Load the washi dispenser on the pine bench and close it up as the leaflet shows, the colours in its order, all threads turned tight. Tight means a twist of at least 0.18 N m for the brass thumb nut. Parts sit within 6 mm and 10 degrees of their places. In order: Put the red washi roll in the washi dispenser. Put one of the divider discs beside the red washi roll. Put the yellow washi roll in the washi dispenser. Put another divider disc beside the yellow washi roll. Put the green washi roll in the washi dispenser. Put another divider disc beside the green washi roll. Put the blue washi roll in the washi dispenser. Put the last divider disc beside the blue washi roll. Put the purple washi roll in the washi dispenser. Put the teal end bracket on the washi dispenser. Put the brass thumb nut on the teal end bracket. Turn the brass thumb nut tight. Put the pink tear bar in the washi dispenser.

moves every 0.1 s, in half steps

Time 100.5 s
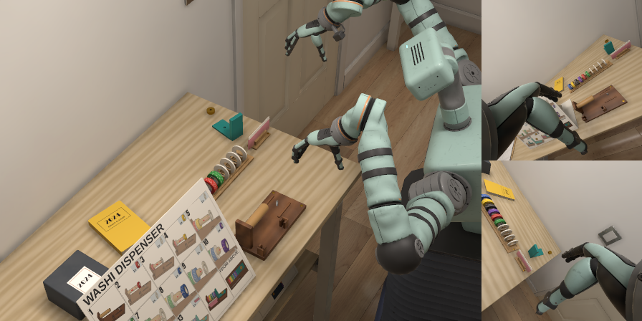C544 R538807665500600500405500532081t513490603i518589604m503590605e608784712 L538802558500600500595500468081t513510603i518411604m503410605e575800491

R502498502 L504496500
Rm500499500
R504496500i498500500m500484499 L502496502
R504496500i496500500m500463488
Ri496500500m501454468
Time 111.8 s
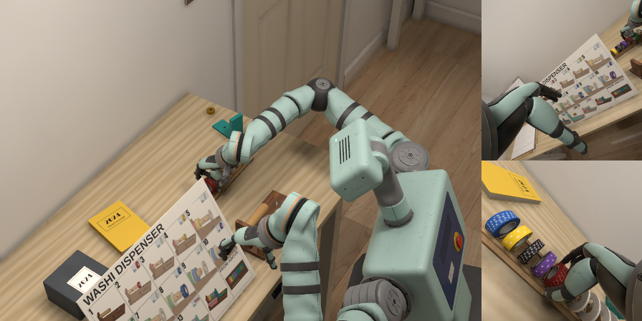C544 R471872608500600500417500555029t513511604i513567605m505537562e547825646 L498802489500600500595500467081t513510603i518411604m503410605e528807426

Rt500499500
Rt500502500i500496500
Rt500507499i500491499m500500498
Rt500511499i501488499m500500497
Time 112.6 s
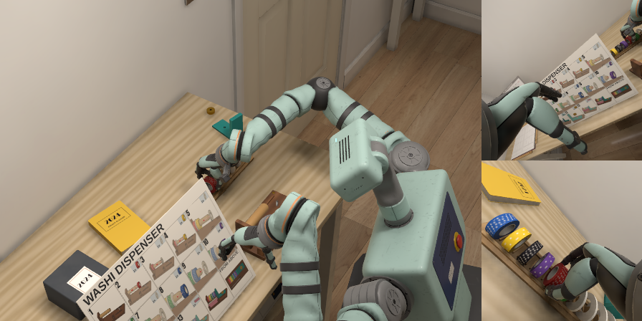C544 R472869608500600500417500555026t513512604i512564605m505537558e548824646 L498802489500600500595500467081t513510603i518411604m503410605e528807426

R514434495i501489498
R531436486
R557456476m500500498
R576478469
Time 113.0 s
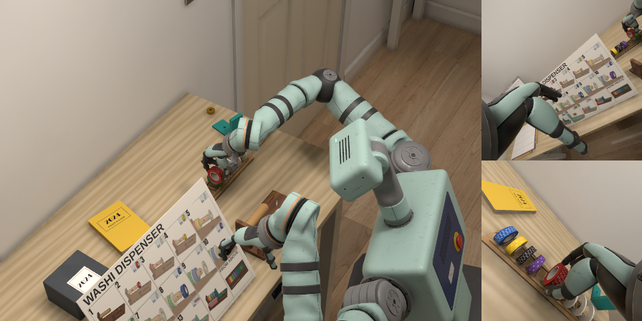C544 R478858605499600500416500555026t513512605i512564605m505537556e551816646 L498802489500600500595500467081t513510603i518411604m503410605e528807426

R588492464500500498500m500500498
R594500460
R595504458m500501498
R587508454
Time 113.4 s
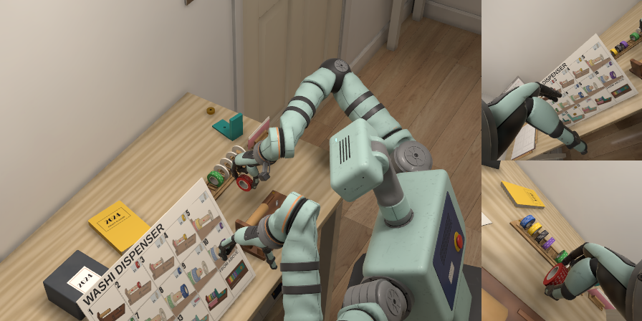C544 R498858596499600500416499555026t513512605i512564605m505537554e557809648 L498802489500600500595500467081t513510603i518411604m503410605e528807426

R577516451
R559520452
R534520464
R517514477500500498500
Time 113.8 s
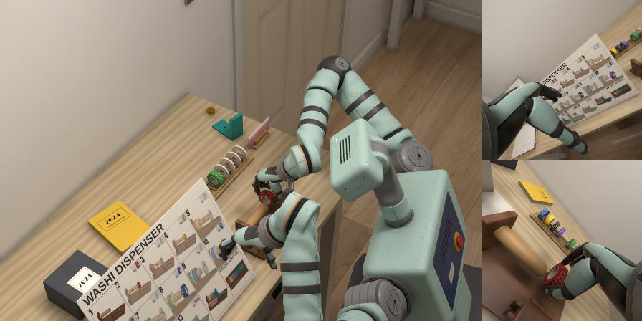C544 R510862586500600500416500555027t513512605i512564605m505538553e555804643 L498802489500600500595500467081t513510603i518411604m503410605e528807426

hold
R504498500
R504498500
hold
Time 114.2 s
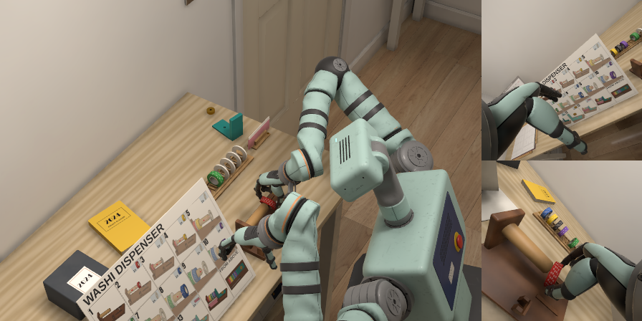C544 R511863585500600500416500555027t513512605i512564605m505538553e554804642 L498802489500600500595500467081t513510603i518411604m503410605e528807426

hold
hold
hold
hold
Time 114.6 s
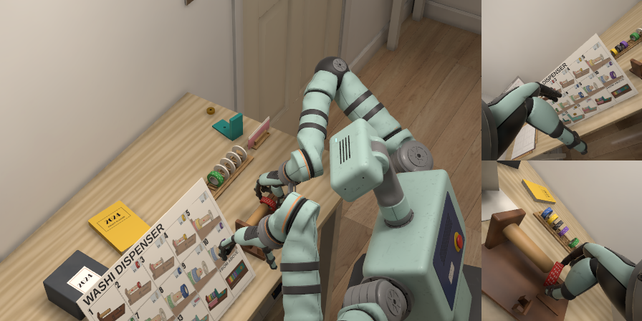C544 R511863585500600500416500555027t513512605i512564605m505538553e554804641 L498802489500600500595500467081t513510603i518411604m503410605e528807426

R502496502498500502500
R504498502490502507500
R506498504481502511500
R508498505473502516500t500512498
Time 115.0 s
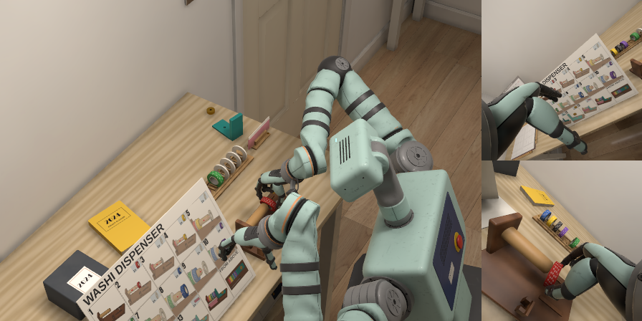C544 R511863585494599490417500556027t513512605i512564605m505538553e556806645 L498802489500600500595500467081t513510603i518411604m503410605e528807426

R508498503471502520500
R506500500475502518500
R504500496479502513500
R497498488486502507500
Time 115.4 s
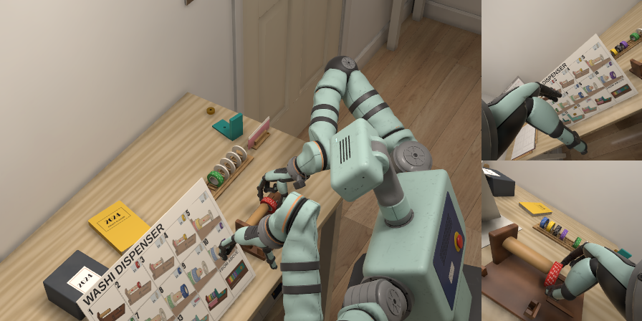C544 R512863584482594473418500557027t512512604i512564605m505538553e561812652 L498802489500600500595500467081t513510603i518411604m503410605e528807426

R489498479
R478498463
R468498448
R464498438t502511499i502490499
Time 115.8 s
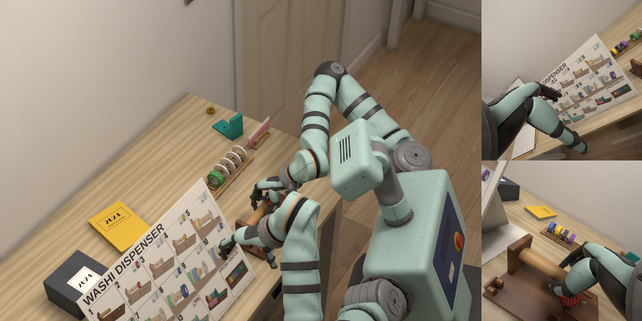C544 R505864575482594472418501558013t513522603i513558604m505538553e554811646 L498802489500600500595500467081t513510603i518411604m503410605e528807426

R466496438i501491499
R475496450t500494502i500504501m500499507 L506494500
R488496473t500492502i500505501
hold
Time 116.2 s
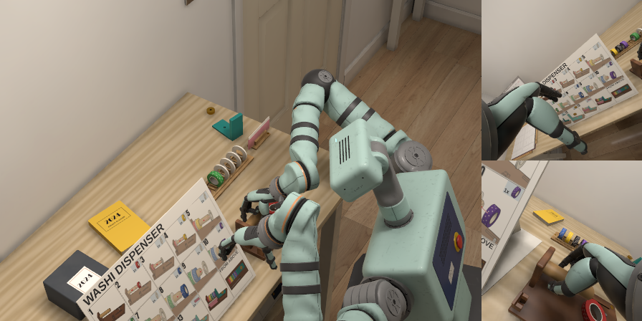C544 R500863566482594472418501558018t513518605i513562606m505536559e545810636 L498802489500600500595500467081t513510603i518411604m503410605e528807426

Rt500498500m500500505
Ri500499500m500500503
R502486502t500495500i500504500
R502470500t500489500i500510500
